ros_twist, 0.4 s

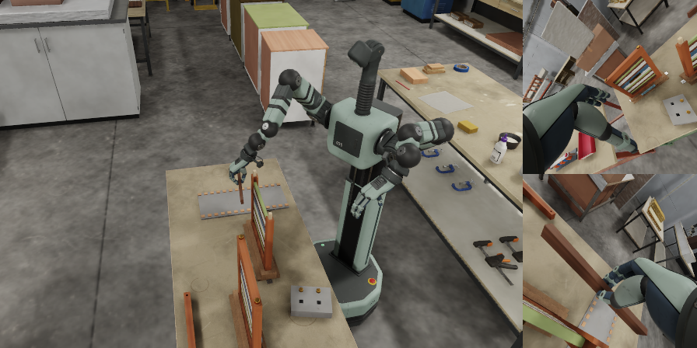R 564 -208 339, -11 7 -99, 81 -58 -13, 7, tips 13 29 104, 19 49 105, 6 49 105, -9 36 47. L 539 382 576, 0 0 -100, -95 33 1, 81, tips 13 10 103, 18 -89 104, 3 -89 105, -11 -90 102. Base. Camera 1425 856 1422, -54 -58 -61, -74 67 2

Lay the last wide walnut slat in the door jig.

right_twist: {linear: {x: -0.030, y: 0.204, z: 0.116}, angular: {x: 0.01, y: 0.00, z: 0.19}}
right_gripper: {position: 0.000}
right_thumb: {thumb_x: 0.000, thumb_y: 0.000, thumb_z: 0.000}
right_index: {index_x: 0.000, index_y: 0.000, index_z: 0.000}
right_middle: {middle_x: 0.000, middle_y: 0.000, middle_z: 0.000}
right_ring: {ring_x: 0.000, ring_y: 0.000, ring_z: 0.000}
left_twist: {linear: {x: 0.000, y: 0.001, z: 0.000}, angular: {x: 0.00, y: 0.00, z: 0.00}}
left_gripper: {position: 0.081}
left_thumb: {thumb_x: 0.000, thumb_y: 0.000, thumb_z: 0.000}
left_index: {index_x: 0.000, index_y: 0.000, index_z: 0.000}
left_middle: {middle_x: 0.000, middle_y: 0.000, middle_z: 0.000}
left_ring: {ring_x: 0.000, ring_y: 0.000, ring_z: 0.000}
cmd_vel: {linear: {x: 0.000, y: 0.000}, angular: {z: 0.000}}
